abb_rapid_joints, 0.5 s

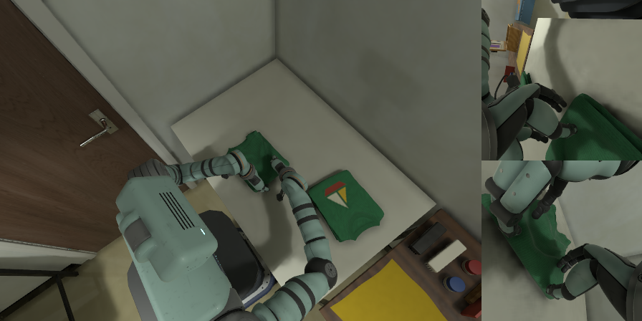R joints 63 13 -69 77 68 -37 -20, 470 170 821, 36 23 -91, -10 97 21, 35, tips 12 16 105, 18 63 106, 4 63 105. L joints 9 25 -19 131 69 -108 -20, 363 158 821, 35 23 -91, -10 97 21, 34, tips 12 -16 105, 18 -63 105, 3 -63 105. Torso joints 246. Base. Camera 207 -173 1859, 12 40 -91, 84 -53 -12
T_ROB_R: MoveAbsJ [63.2,13.4,-68.5,77.1,67.7,-37.4,-19.9], vmax, fine, tool0;
T_ROB_R: g_MoveTo 34.7;
T_ROB_R: Set_thumb [12.4,15.8,104.6];
T_ROB_R: Set_index [18.0,63.2,105.6];
T_ROB_R: Set_middle [3.8,62.8,105.3];
T_ROB_L: MoveAbsJ [8.5,25.5,-18.7,131.0,69.2,-108.1,-19.9], vmax, fine, tool0;
T_ROB_L: g_MoveTo 34.4;
T_ROB_L: Set_thumb [12.4,-15.9,104.7];
T_ROB_L: Set_index [18.1,-63.0,105.2];
T_ROB_L: Set_middle [3.1,-62.9,105.2];
Set_torso [246.3];
Set_base [0.0,0.0,0.0];

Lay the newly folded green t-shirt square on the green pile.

T_ROB_R: MoveAbsJ [62.0,12.0,-69.9,73.0,69.5,-34.3,-24.6], vmax, fine, tool0;
T_ROB_R: g_MoveTo 35.0;
T_ROB_R: Set_thumb [12.6,15.5,104.6];
T_ROB_R: Set_index [18.0,63.3,105.5];
T_ROB_R: Set_middle [3.8,62.9,105.3];
T_ROB_L: MoveAbsJ [6.1,23.4,-19.4,128.0,64.2,-103.3,-25.0], vmax, fine, tool0;
T_ROB_L: g_MoveTo 34.8;
T_ROB_L: Set_thumb [12.6,-15.7,104.7];
T_ROB_L: Set_index [18.1,-63.1,105.2];
T_ROB_L: Set_middle [3.2,-62.9,105.1];
Set_base [0.0,-0.1,0.0];
